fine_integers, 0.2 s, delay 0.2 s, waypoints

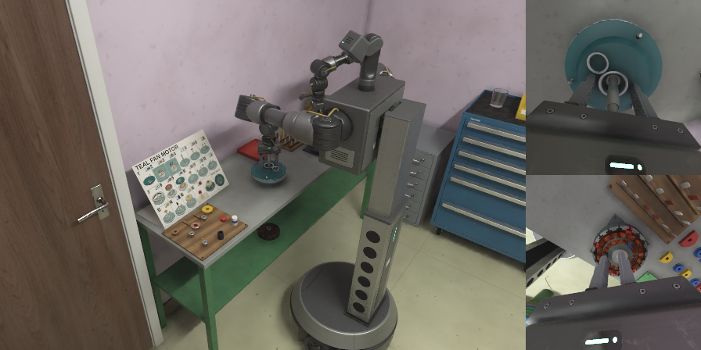R 448 -368 184, 0 1 -100, 73 -68 -1, 19. L 492 5 74, 0 -1 -100, 75 67 0, 62. Base. Camera -487 1381 1121, 50 -67 -55, -80 -59 0
44835,-36754,18421,-28761,-12483,1,1861,49231,534,7398,12810,28651,-98,6250,0,0,0

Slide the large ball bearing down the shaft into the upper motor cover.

44810,-36737,18452,-28891,-12382,-38,1861,49063,557,8800,12917,28671,-37,6250,1,0,1
